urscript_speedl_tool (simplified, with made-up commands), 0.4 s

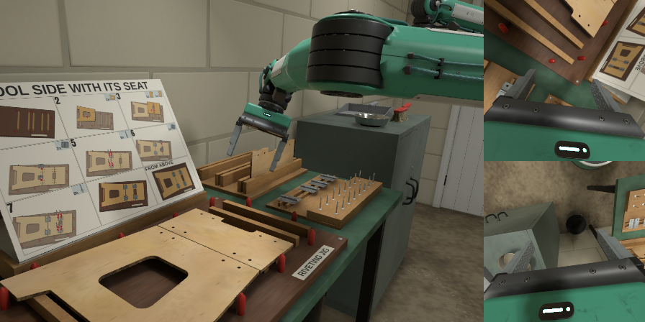R 581 18 1205, 0 100 0, -59 0 -81, 110. L 31 221 797, -33 89 -31, -94 -27 21, 96. Base. Camera 338, 1 27 96, 100 -4 0

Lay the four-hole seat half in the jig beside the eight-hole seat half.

right: speedl(in_tool([0.000, -0.001, 0.000, 0.00, 0.00, 0.00]), a=5)
right: rq_move(0)
left: speedl(in_tool([-0.099, -0.047, -0.106, 0.00, -0.41, -0.58]), a=5)
left: rq_move(33)
set_base([0.000, 0.000, 0.000])
